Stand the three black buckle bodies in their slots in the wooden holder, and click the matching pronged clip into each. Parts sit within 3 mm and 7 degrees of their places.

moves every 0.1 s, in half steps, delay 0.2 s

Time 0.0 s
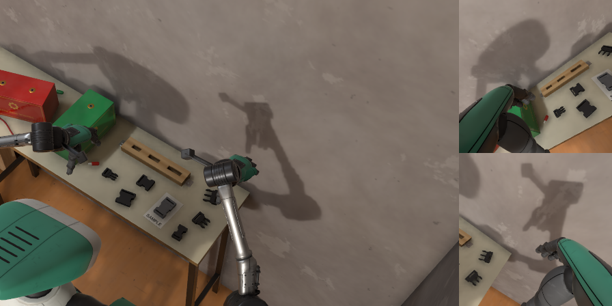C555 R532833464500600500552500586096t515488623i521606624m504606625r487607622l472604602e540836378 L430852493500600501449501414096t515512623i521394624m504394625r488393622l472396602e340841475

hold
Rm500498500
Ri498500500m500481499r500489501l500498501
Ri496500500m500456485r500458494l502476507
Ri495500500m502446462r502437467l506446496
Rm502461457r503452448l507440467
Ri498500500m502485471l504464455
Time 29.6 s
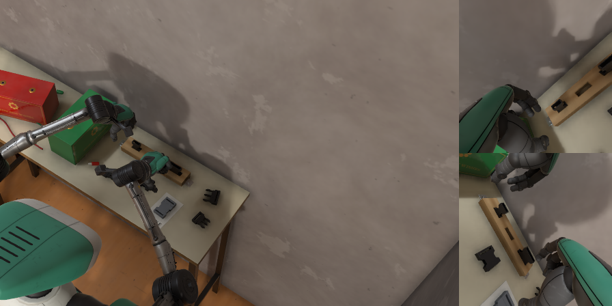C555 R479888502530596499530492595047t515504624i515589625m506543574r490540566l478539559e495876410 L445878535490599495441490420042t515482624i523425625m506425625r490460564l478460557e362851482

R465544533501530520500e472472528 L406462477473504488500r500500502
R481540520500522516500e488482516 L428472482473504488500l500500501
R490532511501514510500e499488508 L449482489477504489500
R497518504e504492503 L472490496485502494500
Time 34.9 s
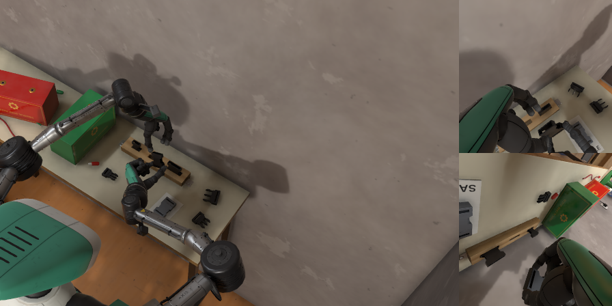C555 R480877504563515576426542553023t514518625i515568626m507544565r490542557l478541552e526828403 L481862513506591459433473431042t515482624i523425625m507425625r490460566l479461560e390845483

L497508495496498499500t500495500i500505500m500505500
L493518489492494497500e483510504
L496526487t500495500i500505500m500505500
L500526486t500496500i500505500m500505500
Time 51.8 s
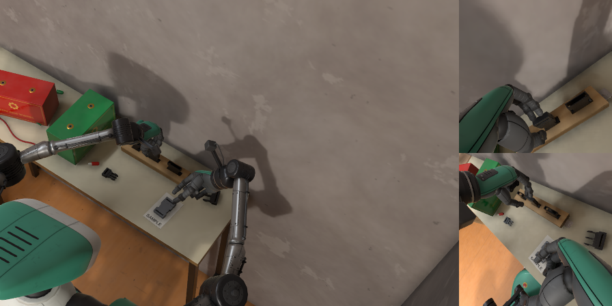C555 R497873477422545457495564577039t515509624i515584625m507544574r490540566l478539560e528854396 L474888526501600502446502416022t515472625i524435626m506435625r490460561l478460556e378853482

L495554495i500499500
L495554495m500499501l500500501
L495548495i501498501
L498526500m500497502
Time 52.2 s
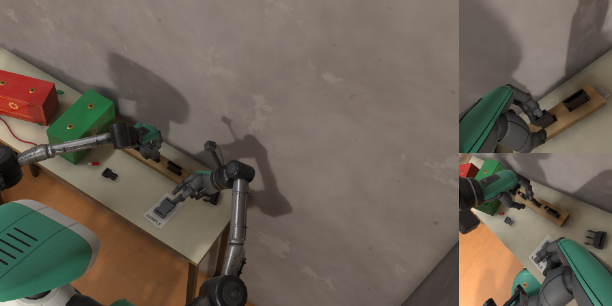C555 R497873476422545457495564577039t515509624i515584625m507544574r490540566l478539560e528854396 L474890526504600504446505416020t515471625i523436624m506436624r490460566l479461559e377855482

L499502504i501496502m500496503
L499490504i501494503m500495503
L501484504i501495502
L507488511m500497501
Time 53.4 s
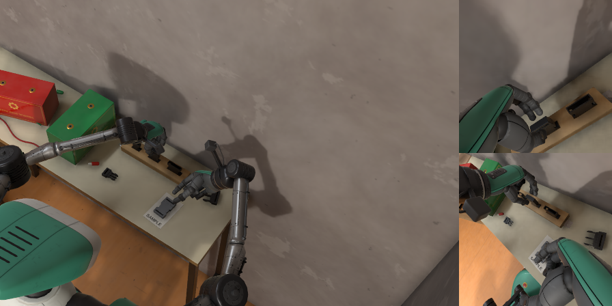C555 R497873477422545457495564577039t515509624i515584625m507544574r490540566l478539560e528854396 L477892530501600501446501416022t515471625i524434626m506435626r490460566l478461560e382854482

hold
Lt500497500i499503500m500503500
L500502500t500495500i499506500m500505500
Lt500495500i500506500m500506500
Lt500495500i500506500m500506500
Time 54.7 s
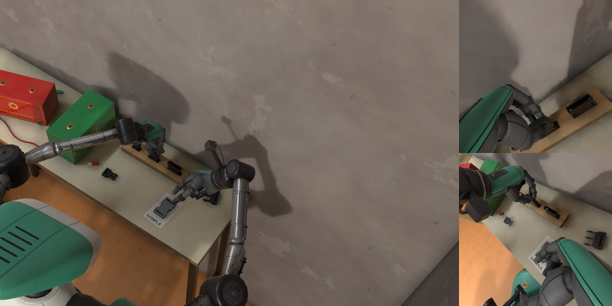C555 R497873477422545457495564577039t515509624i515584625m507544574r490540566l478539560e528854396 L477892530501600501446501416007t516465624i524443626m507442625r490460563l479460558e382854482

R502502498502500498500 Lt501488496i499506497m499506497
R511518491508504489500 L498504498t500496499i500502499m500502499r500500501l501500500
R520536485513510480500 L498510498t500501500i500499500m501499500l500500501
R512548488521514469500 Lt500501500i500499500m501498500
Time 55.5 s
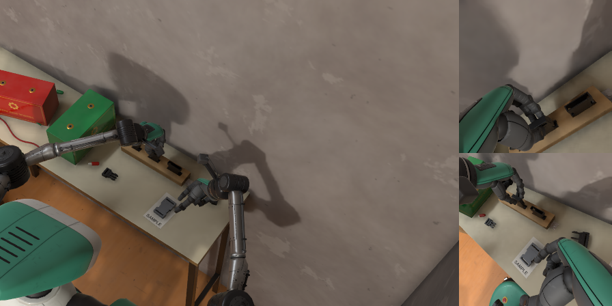C555 R499884476433569474518550585039t515509624i515584625m507544574r490540566l478539560e533858385 L477893530501600501446501416012t515467625i524441625m507440625r490460562l479460557e382854482

R403518557526516461500 L500468498498498500500t500513500i500486500m500487500l500500502
R399512560525514463500e463498563 L501448494488490498500i500490500r500500502
R399508560525514465500e453494572 L502432488478482495500r500500502
R407506556523512469500 L503412476469474494500l500501501
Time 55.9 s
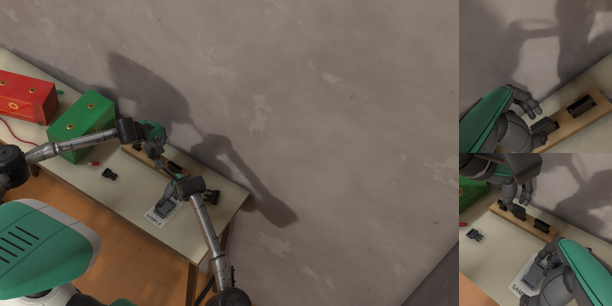C555 R483890488454589495538525589039t515509624i515584625m507544574r490540566l478539560e528859393 L477889529501600500447500415036t515479625i524427625m507428625r490460564l479460558e383852482

R416506551518512472500 L505396464463470493500
R425506548513510480500 L509388453459466492500
R425506548508506487500 L510394445459466492500e532452501
R422510552505504493500 L510408443459466492500
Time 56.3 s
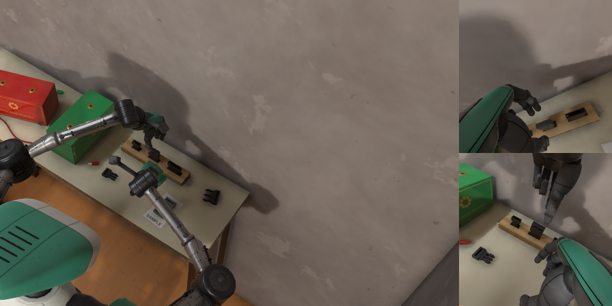C555 R465892499474596511548504588039t515509624i515584625m507544574r490540566l479539560e516858407 L478871523508597478463483409042t515482625i524425625m507425625r490460566l478461560e389845483

R418514555e419492555 L510424447459466492500
R424516550e425490546 L509448453461470492500
R440518540e438484536 L507468463467474493500
R460524527e458480524 L508488473475480494500
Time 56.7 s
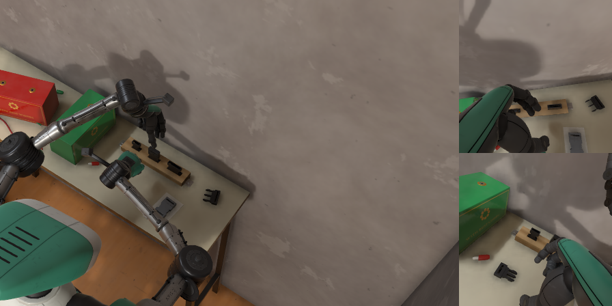C555 R450895510478597514550499587039t515509624i515584625m507544574r490540566l479539560e501857418 L480853511523586455483458411042t515482625i524425625m507425625r490460566l478461560e394839482

R475524517e475480517 L507500479482486496500
R489516509e489488509 L506504487490492499500
hold
L500498500
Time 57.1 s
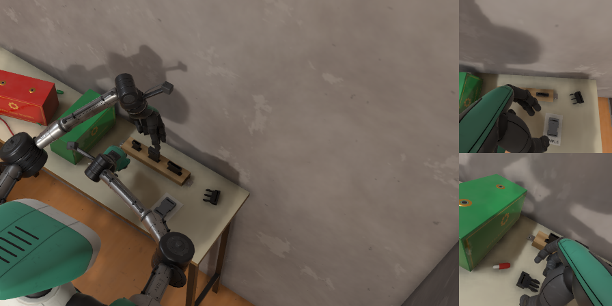C555 R442899515478597514550499586039t515509624i515584625m507544574r490540566l479539560e495854421 L482850505532577445492444417042t515482625i524425625m507425625r490460566l478461560e395840482

hold
R500502500t501503500i500497500
R502514502500502500500t501505500i500495500
R502528502t500505500
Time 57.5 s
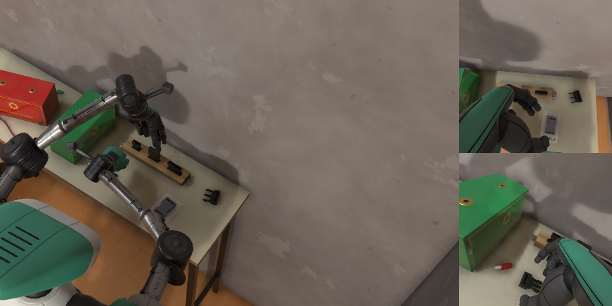C555 R442900516478597514550499586038t515510624i515583625m507544574r490540566l479539560e495854421 L482850505532577445493444418042t515482625i524425625m507425625r490460566l478461560e395840482

R502528500500502500500t500504500i500495500
R500522500t500504500i500495500
R500518500i500495500
R498516500t500504500i500495500
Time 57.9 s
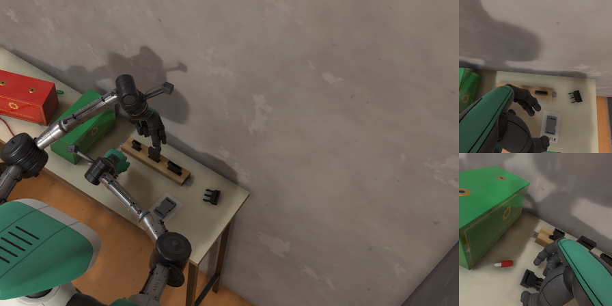C555 R442905516478597514551499586029t515516624i515576625m507544574r490540566l479539560e494856421 L482850505532577445493444418042t515482625i524425625m507425625r490460566l478461560e395840482

R498514500t500504500i500495500
R500510500t500504500i500495500
Rt500504500i500495500
Rt500504500i500495500
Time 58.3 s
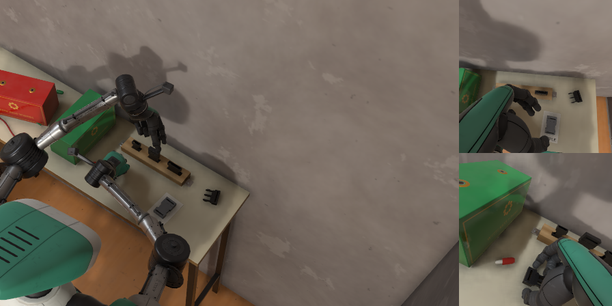C555 R442908516478597514551499586022t515520624i515570625m507544574r490540566l479539560e493857421 L482850505532577445493444418042t515482625i524425625m507425625r490460566l478461560e395840482

Rt500504500i500495500
Rt500504500i500495500
Rt500501500i500499500
Rt500506499i500493498r500500499l500500499
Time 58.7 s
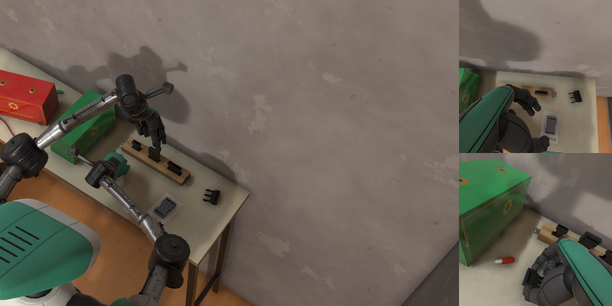C555 R442908516478597514551499586016t515524625i515565626m507544574r490540566l479539560e493857421 L482850505532577445493444418042t515482625i524425625m507425625r490460566l478461560e395840482

Rt501512497i502488496m500500497r500500497l501500497
Rt501516496i502485495
R502500498m500500497r500500497l501501497
R514502490t501516496i502485495m500500497r500500497l501501497
R531504480502502500500m500500497r500500497
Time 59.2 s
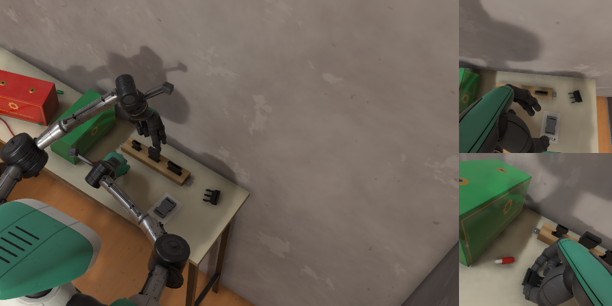C555 R442908516478597514551499586014t515525624i515564625m507544571r490540563l479539557e493857421 L482850505532577445493444418042t515482625i524425625m507425625r490460566l478461560e395840482

R557498466516508502500m500500497r500500497l500500498e572510464
R577486454529514506500e597514443
R588462446539520508500m500500497r500501497l500500498e605516426
R593440444545522508500e599512417
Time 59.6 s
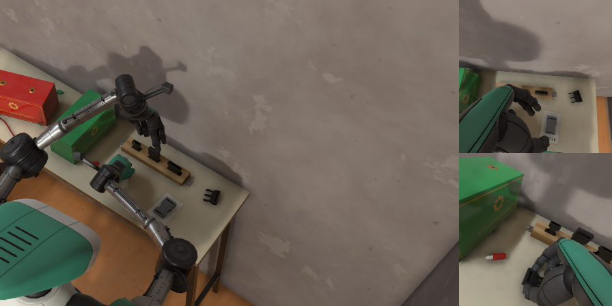C555 R450908512478595522555493584014t516525624i515564625m507544568r490540560l479540554e506859414 L482850505532577445493444418042t515482625i524425625m507425625r490460566l478461560e395840482

R588420450545522508500t500516496m500500497l500501498e584506419
R581408457545522508500e569500425
R572402462543522508500m500501498r500501499l500501499e554498435
R567398467543522508500e543496441
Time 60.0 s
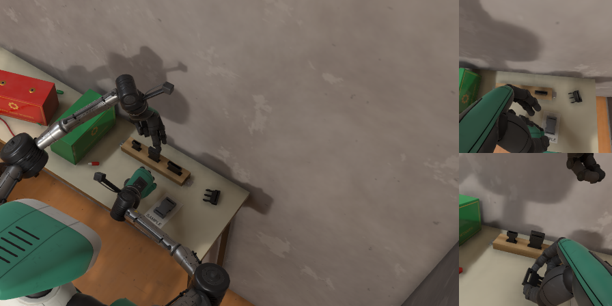C555 R468894502479582553567473569014t515525624i515564625m507544564r490541557l479540552e524861398 L482850505532577445493444418042t515482625i524425625m507425625r490460566l478461560e395840482

R560396474545522508500e531496454
R551398481548522507500r499502499l500501500e519500468
R536416487544520506500e506506485
R523432495539518508500e496510497
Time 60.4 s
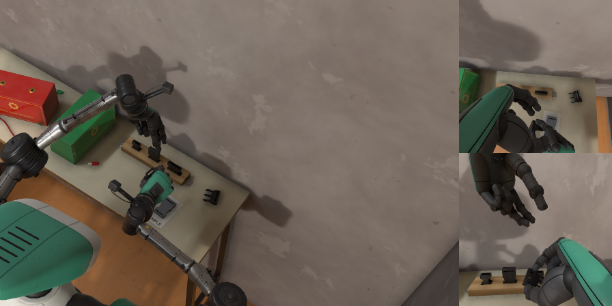C555 R481873497485561578578458547014t514525624i515564625m507545563r490542556l478541551e530860388 L482850505532577445493444418042t515482625i524425625m507425625r490460566l478461560e395840482

R510452501531516506500
R503466505522512503500
R499482504512506502500
hold
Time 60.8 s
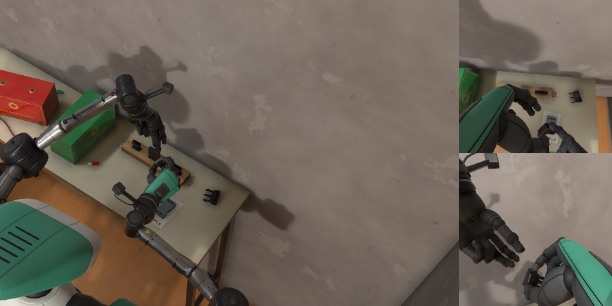C555 R486860496493539592584452527014t514525624i515564625m507545563r490543556l478542551e529862389 L482850505532577445493444418042t515482625i524425625m507425625r490460566l478461560e395840482

hold
hold
L497510492501498496500t500494500i500505500m499505500
L494522483501496492500
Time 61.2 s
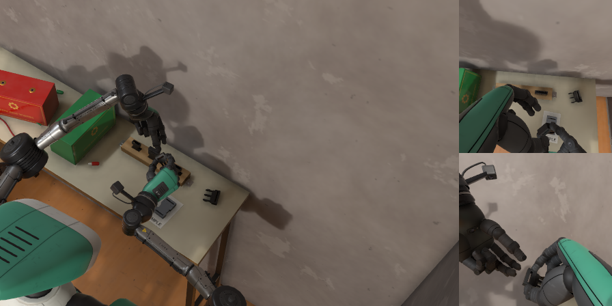C555 R486858497494536593584452524014t514525624i515564625m507545563r490543556l478542551e529863389 L482850505532577445493444418042t515482625i524425625m507425625r490460566l478461560e395840482

L499528480t500494500i500505500m500505500
L505524480t500495500i500505500m500505500
L508520485t500495500i500505500m500505500
L508514489t500495500i500505500m500505500
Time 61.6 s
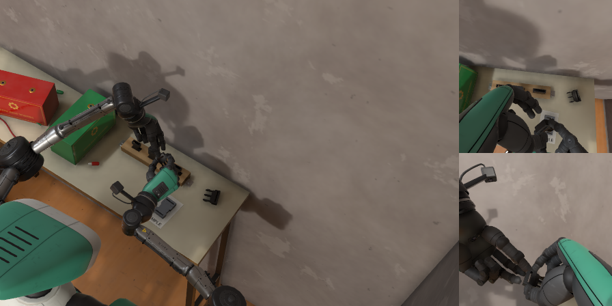C555 R486858497494536593584452524014t514525624i515564625m507545563r490543556l478542551e529863389 L482855502536576446492445417028t515475625i524431625m506431626r490460566l478461560e391845482

Lt500495500i500505500m500505500
Lt500495500i500505500m500505500
Lt500495500i500506500m500506500
Rt502516496 Lt500495500i500506500m500506500
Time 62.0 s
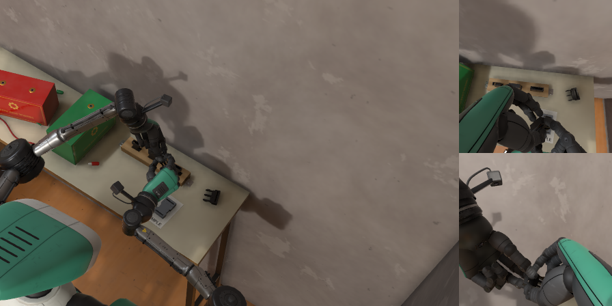C555 R486858497494536593584452524014t514525624i515564625m507545563r490543556l478542551e529863389 L483857501536576446492445417015t515468625i524438626m506438626r490460566l478461560e391846482

L500500500t500499500i500506500m500506500
Lm500501500
Lt500492498i499503499m500503498
Lt501485495i498504498m500505497r500500497l501499498
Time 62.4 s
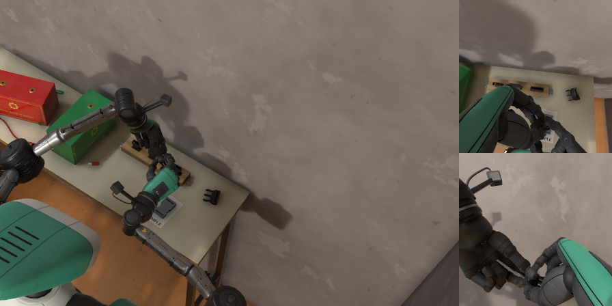C555 R486858497494536593584452524014t515525624i515564625m507545563r490543556l478542551e529863389 L483857501536576446492445417009t515468625i524443626m506443626r490460566l478461560e391846482

Lt502481493i498507497m499507496
Lr500500497l501499497
Rt502512497i502489497 Li499508497r500500497
R500498498t500504499i500496499 Lt501484495l500500498
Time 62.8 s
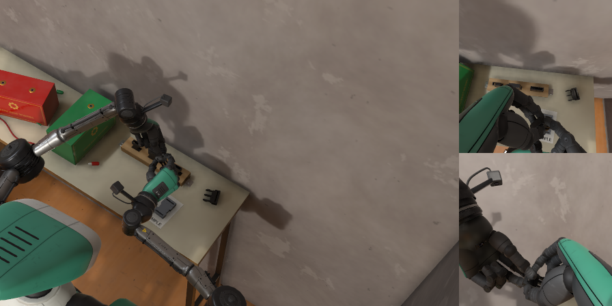C555 R486858497494536593584452524014t515525624i515564625m507545563r490543556l478542551e529863389 L483857501536576446492444417007t515465624i523443626m506443625r490460563l479460557e391847482

R501498496t500499500i500501500 Lm500507497r500500497l500500498
R501498492t500499500i500501500 L498498500
R504498488t500499500i500502500 L495494503r500500497l500499498
R505498478t500498500i500502500 L489486509
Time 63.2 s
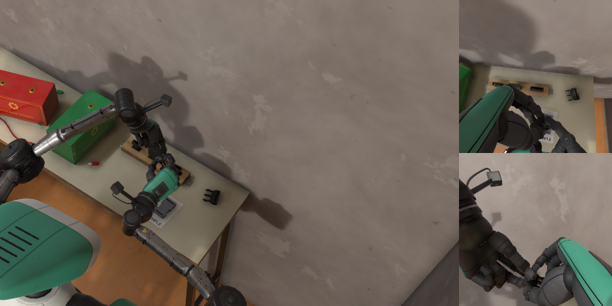C555 R486858496494536593584452524017t515523624i515565625m507545563r490543556l478542551e529863389 L483857501536576446492444417007t515465625i524443626m506443625r491460560l479460554e391847482

R508498469t500495500i500507500m500500502r500499501l500499501 L482478516502500500500r499499498l500499498
R514498462495500495500t500490500i500512500m500499506r500499502l500500503 L479476519504502501500
R520502458485498490500t500486500i500516500m500498507r500498506l500499504e527476463 L479480523508506503500
R527506465471494480500t500484500i500517500m499499507r500499504l501497504 L478486527513512508500r500499499l500499499
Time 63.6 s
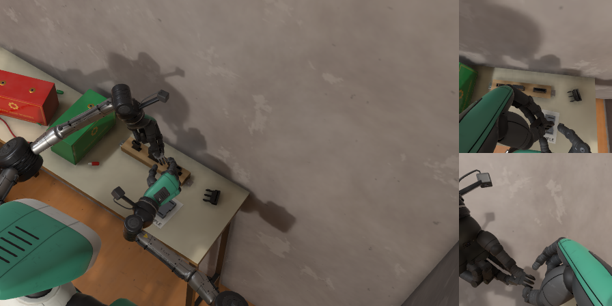C555 R488858491495537593584451524026t515518624i515573625m507544565r490542557l478541552e532862384 L480854503536577447492446417007t515465624i524443626m506443625r490459557l478459552e390845483

R534512474460490470500t500486500i500515500m499500505r501497504l501498505 L477492533520516513500
R540520487452488465500t500492500r500498503 L476500541526522516500
R547530497450488465500m500500502r500499503 L473510549530524516500t502484494r500498499
R550536507448490464500l501500502e515454492 L472522555530524516500
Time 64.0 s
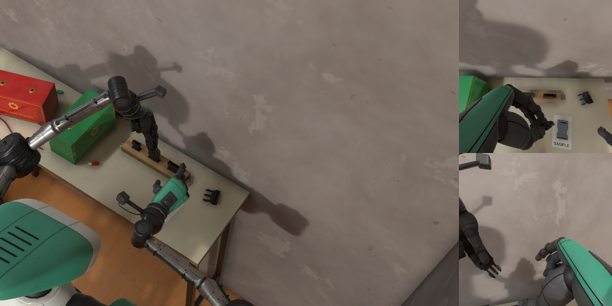C555 R494861485499560580573445542053t515500625i515593626m506543573r490539563l478539558e538854377 L475852510524585454486456411007t515465624i524443626m506443625r490459556l478458551e389840483

R552542515448490464500e509456505 L472532557530524516500
R553546524448490464500r500501501 L476540557530526516500
R555552528448488464500r500501501 L476546555532526517500
R554554532448488464500r500501501 L479552552532526517500
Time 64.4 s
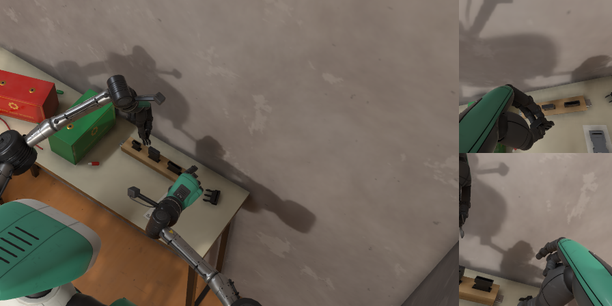C555 R506871487512583554555449566054t515500625i515593625m506543574r490539565l479539560e540846377 L469859523506595470474473407007t515465624i524443626m506443625r490457556l478458551e387840484

R554556534451490463500 L481558548530524516500
R548558535451490463500e478480555 L484558542530524514500
R544562534451488463500e471482563 L487556535528522514500
R538558534450488465500 L488550525524520514500
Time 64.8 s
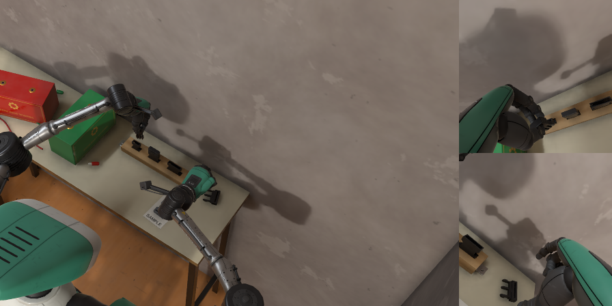C555 R517883492532592523539465585054t515500625i515593625m506543574r490540566l479539560e536842386 L464870533491599492460489409007t515465624i524443626m506443625r490457556l478458551e383843484

R530556529452490465500 L494544515521518511500
R521546523458492470500 L497534510519514509500
R512538516465492475500 L497526506515510506500e486504500
R507530509476494481500 L498524502510508503500
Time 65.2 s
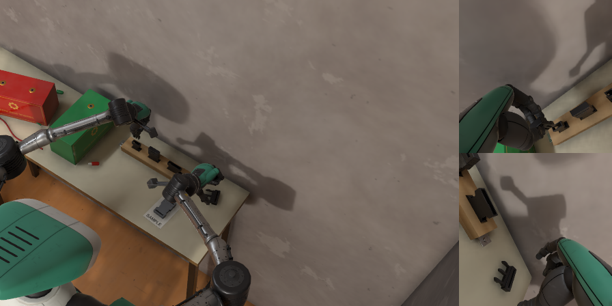C555 R525894497552585495527489596054t515500625i515593625m506543574r490540566l479539560e529841399 L463879538483598509449499414007t515465624i524443626m506443625r490457556l478458551e379847484

R503526505486496488500 L498520502
R502516500493498493500 L500514500
R500506500 L500504500
hold
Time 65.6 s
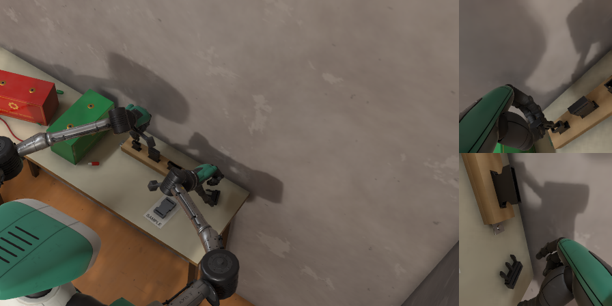C555 R526899498560579486523499597054t515500625i515593625m506543574r490540566l479539560e524842404 L462884539482597514446502416007t515465624i524443626m506443625r490457556l478458551e378848484

hold
hold
L500500500502500502500
L500502500
L500506498500498500500
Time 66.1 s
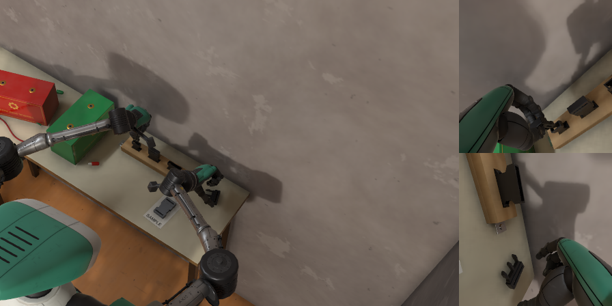C555 R526899498560579487523499597054t515500625i515593625m506543574r490540566l479539560e524842404 L462884539481597514446502416007t515465624i524443626m506443625r490457556l478458551e378848484

L498510498
L498510500
L500510500
L500510500
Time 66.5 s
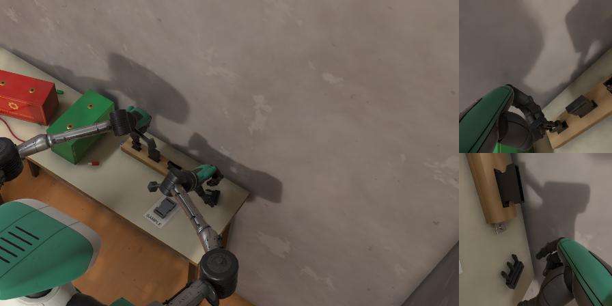C555 R526899498560579487523499597054t515500625i515593625m506543574r490540566l479539560e524842404 L462885539481597514447502415007t515465624i524443626m506443625r490457556l478458551e378849483

L500514498
L500518500
L500520500
L500520500
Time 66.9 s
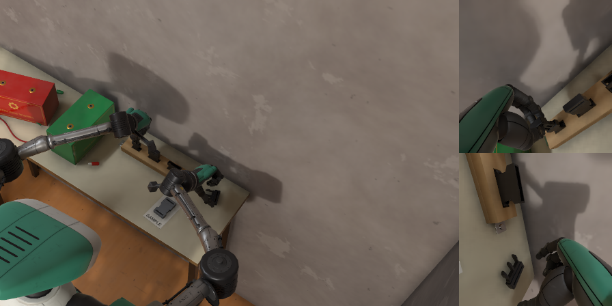C555 R526899498560579487523499597054t515500625i515593625m506543574r490540566l479539560e524842404 L462888539481597514447502415007t515465624i524443626m506443625r490457556l478458551e378850483

L498520500
L500518498
L500512500
hold
